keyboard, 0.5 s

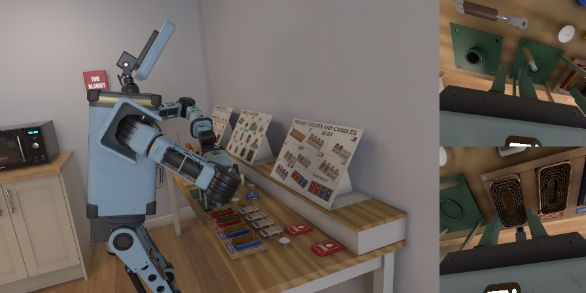R -67 517 1143, 0 100 0, 33 0 -95, 48. L -95 478 1364, -1 100 -1, 34 0 -94, 23. Base. Camera 1386, -2 23 97, 99 10 0

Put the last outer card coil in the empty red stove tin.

R> a2 f8 w1 x6
